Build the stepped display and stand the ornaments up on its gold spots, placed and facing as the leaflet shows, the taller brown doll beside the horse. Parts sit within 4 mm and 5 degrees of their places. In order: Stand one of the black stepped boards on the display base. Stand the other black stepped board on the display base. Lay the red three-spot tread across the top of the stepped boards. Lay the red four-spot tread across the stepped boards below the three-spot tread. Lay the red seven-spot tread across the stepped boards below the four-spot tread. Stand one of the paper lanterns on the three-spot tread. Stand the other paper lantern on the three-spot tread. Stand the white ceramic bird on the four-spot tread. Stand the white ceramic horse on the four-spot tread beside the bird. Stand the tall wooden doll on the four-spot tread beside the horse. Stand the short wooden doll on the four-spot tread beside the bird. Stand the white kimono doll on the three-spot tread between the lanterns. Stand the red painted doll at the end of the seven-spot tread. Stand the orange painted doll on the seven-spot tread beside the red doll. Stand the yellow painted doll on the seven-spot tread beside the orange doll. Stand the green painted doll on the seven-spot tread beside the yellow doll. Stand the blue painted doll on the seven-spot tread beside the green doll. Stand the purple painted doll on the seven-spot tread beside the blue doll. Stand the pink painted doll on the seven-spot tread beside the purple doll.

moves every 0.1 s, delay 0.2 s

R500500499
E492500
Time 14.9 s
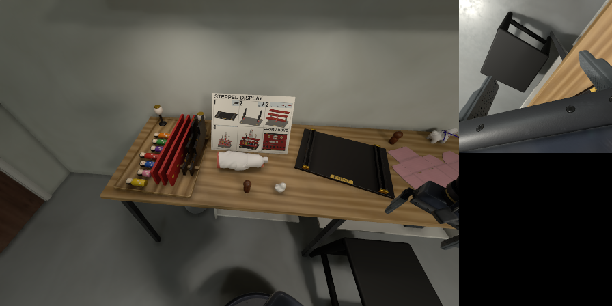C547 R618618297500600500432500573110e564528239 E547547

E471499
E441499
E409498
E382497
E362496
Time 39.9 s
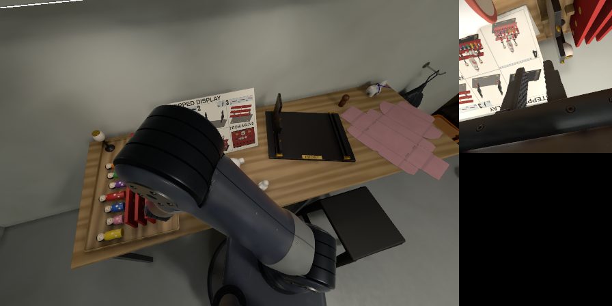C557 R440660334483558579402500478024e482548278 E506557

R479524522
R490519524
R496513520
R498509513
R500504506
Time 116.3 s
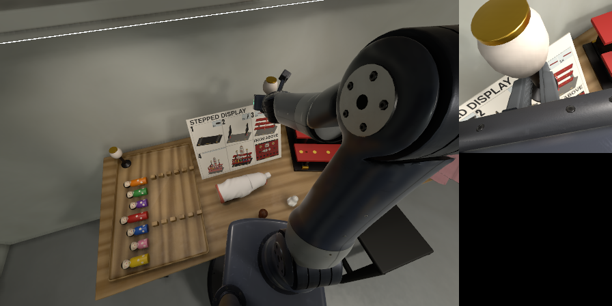C557 R540618390504560580600501495013e542525282 E506557

R542496524500498501500
R546498526
R547501527501499500500
R547504527
R546508526
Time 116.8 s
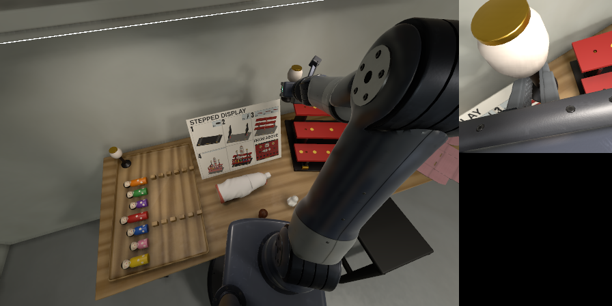C557 R560616402500560580600502498013e548528290 E506557

R547512524502500500500
R546515523
R545519521502501499500
R543524519
R540529517502501499500
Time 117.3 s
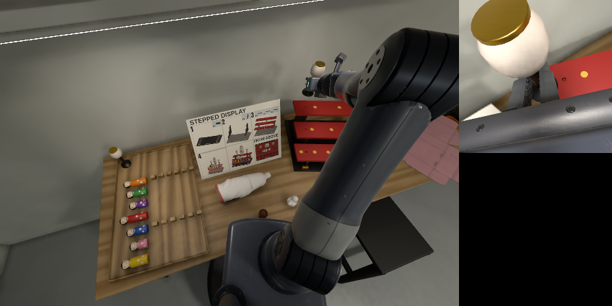C557 R588623417499559581600502500013e564540308 E506557

R533533514502501500500
R524535509502501500500
R512533504
R504528500
R501520499
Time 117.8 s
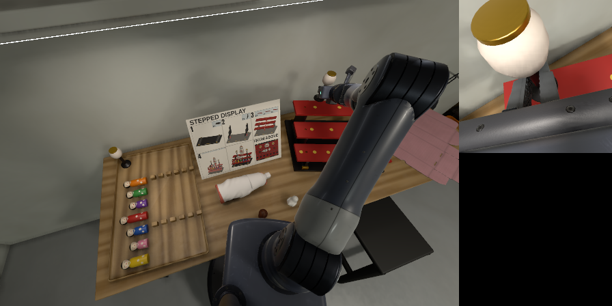C557 R605639425500556583600502498013e574553318 E506557

R500511499
R499504499
R499500499
hold
hold
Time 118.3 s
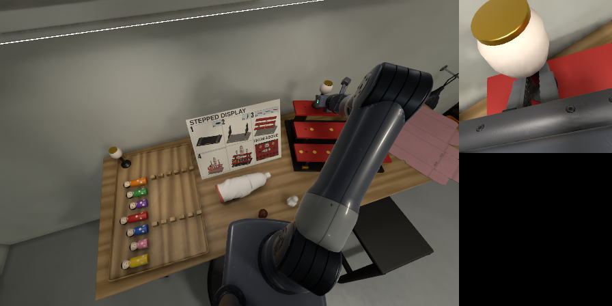C557 R606649426501556583600502498013e577558322 E506557

hold
hold
R499499498
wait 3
R499500499500500499500
R498503500
R498505500
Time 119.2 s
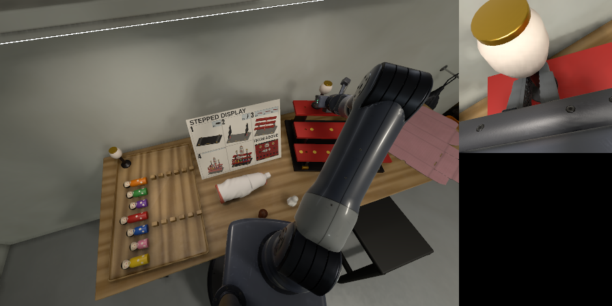C557 R606649425501556583600501498013e577558322 E506557

R499506500
hold
hold
hold
R500499499500500500523
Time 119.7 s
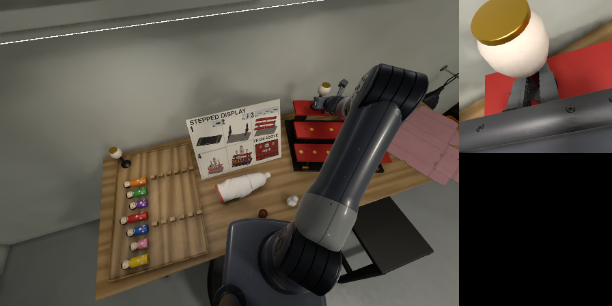C557 R605652426501556583600501498013e577560323 E506557

hold
hold
hold
hold
hold
hold
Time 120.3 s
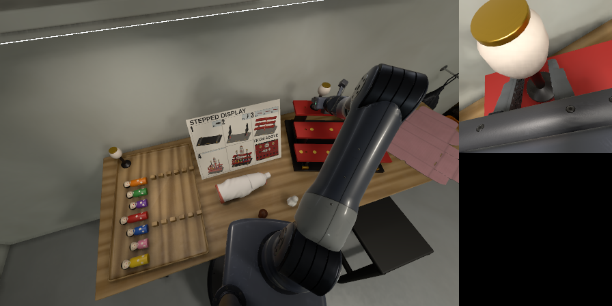C557 R605652426501556583600501498036e577560323 E506557

hold
R499494492
R499489484
R500483476
R499480470
R494476463
R488474459499499500500
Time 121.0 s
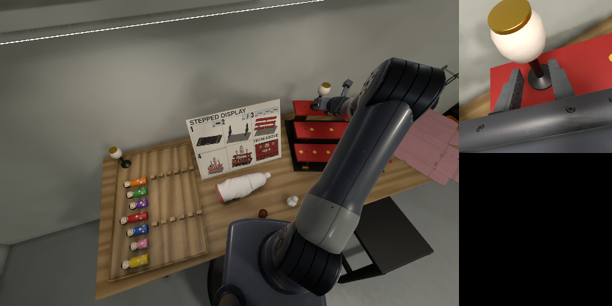C557 R605645416501556583600501498036e576552316 E506557

R477477460497498501500
R465482463495497501500
R456488467494496501500
R452493472493495502500
R450498475493495501500
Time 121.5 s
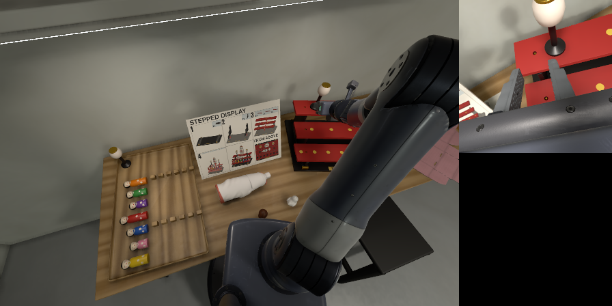C557 R591634396498561579600502502036e566535300 E506557

R448500476492495500500
R448502477492495500500
R448503478493496500500
R450505479494496499500
R450505479494496497500
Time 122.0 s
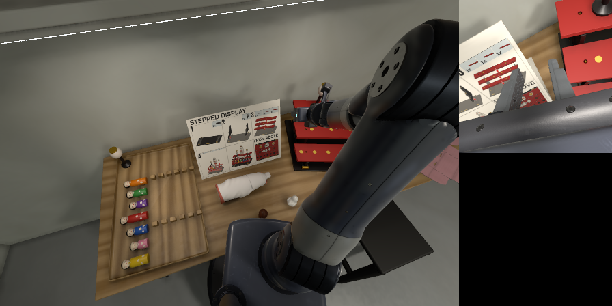C557 R563635383491571570600503509036e552528290 E506557

R450506479496498497500
R450506480498499497500
R451507482499500496500
R452509483500500496500
R451510484501500497500
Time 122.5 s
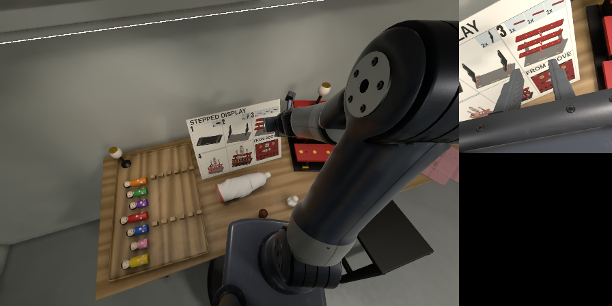C557 R536638372494576565599497512036e541525284 E506557

R451511486502501498500
R450512486503500499500
R449513486503499500500
R451514485502498501500
R451514485502496502500
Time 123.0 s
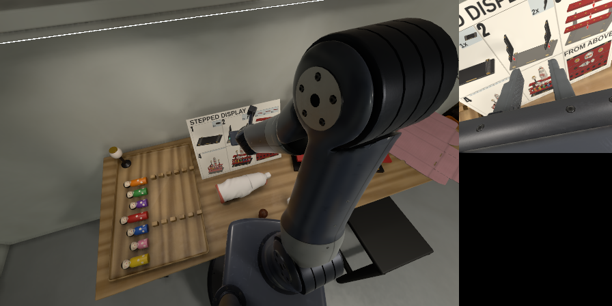C557 R508645364498573568599492512036e528528288 E506557

R450514485502495502500
R449514484502495502500
R449514484502494503500
R450514485502494503500
R450514487503493503500
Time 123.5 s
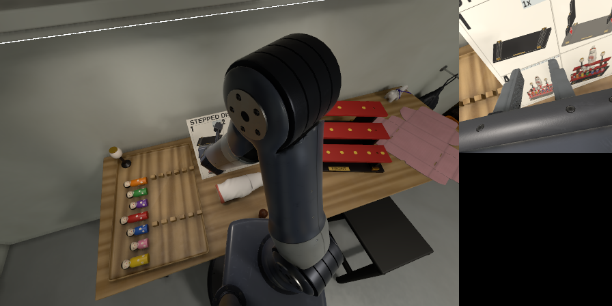C557 R480653356490570570598495520036e510534291 E506557

R448514488504492503500
R448513489504492504500
R448513489504492504500
R448513491505491504500
R448513492505491504500
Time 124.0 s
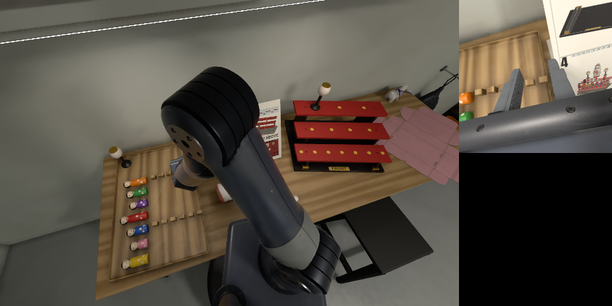C557 R455660350477565573595498531036e496542291 E506557

R448513493506492504500
R447514494506491504500
R447514494506491504500
R447515495506491505500
R448516497507491505500
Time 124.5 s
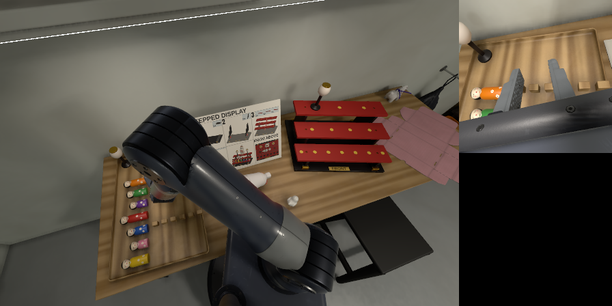C557 R422669345460554574588500547036e476559289 E506557

R449516499507492505500
R449517502506493505500
R451518506506493504500
R454520513505494503500
R459519519504496502500
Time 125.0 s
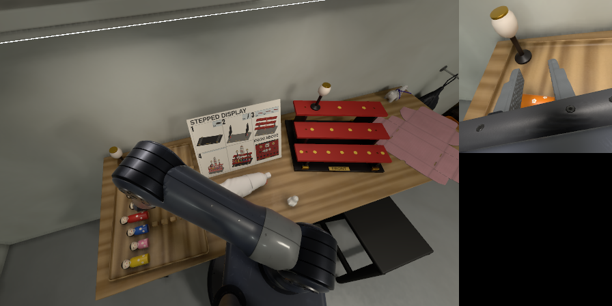C557 R396677345447542573581501558036e465575289 E506557

R469516524
R479512524501499501500
R486508520
R492505513
R497502507
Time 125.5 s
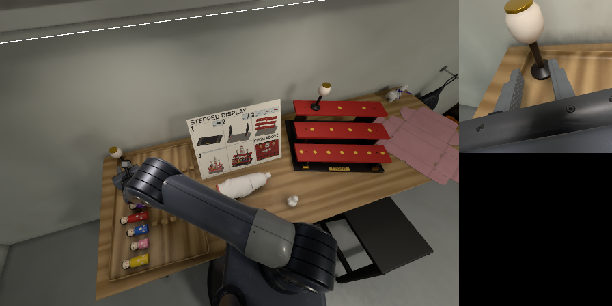C557 R378687355442537573578500562036e460596293 E506557

hold
hold
hold
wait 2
R502499501
hold
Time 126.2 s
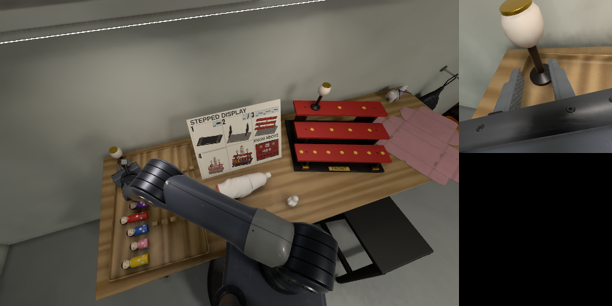C557 R376688357442537572578500563036e460600295 E506557

hold
R501499500
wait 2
R497501503
R494504507
R491507512499500500500
R489507514
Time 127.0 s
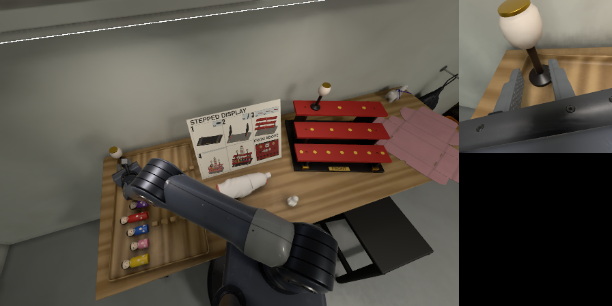C557 R376688359442537572578500563036e460601295 E506557

R489506514
R491505512
R494503508
R496502505
R498501503
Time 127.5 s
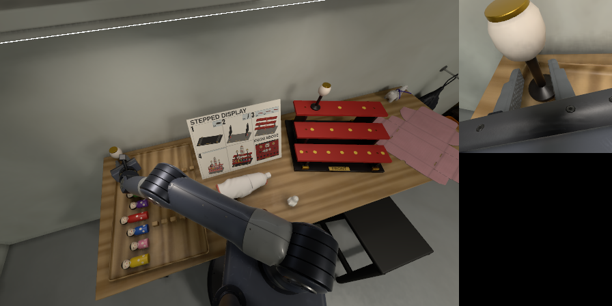C557 R370692365442538572578501562036e460611298 E506557

hold
hold
R501498499500499500464
hold
hold
